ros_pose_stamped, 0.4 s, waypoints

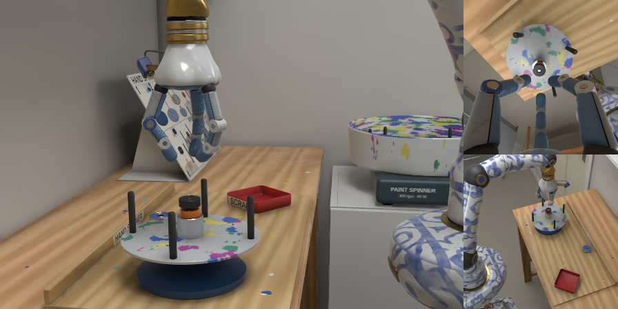R 539 139 196, 0 0 -100, -93 -37 0, 32, tips 0 -27 145, 19 11 145, -19 11 145. Camera 436 918 351, 6 -98 -20, -100 -5 -2
pose: {position: {x: 0.5389, y: 0.1389, z: 0.1958}, orientation: {x: 0.828, y: -0.561, z: 0.001, w: 0.001}}
gripper: {position: 0.0317}
thumb: {thumb_x: 0.0000, thumb_y: -0.0269, thumb_z: 0.1453}
index: {index_x: 0.0193, index_y: 0.0113, index_z: 0.1445}
middle: {middle_x: -0.0192, middle_y: 0.0114, middle_z: 0.1445}

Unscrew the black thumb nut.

pose: {position: {x: 0.5427, y: 0.1400, z: 0.1818}, orientation: {x: 0.763, y: -0.646, z: 0.001, w: -0.002}}
gripper: {position: 0.0458}
thumb: {thumb_x: 0.0000, thumb_y: -0.0308, thumb_z: 0.1470}
index: {index_x: 0.0268, index_y: 0.0157, index_z: 0.1468}
middle: {middle_x: -0.0268, middle_y: 0.0157, middle_z: 0.1468}
